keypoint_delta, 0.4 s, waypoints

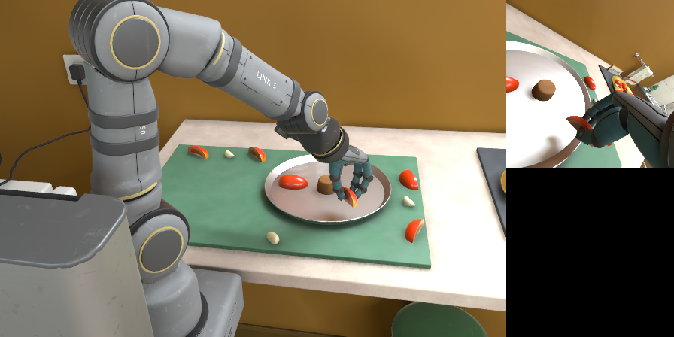R 145 507 756, 0 100 0, 88 0 47, 14, tips 13 25 105, 18 52 105, 3 52 106. Base. Camera 1461, -3 51 86, 100 5 0

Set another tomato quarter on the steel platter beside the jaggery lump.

R496532528511501511490500492t500507498i500496499m500497499 B500500500
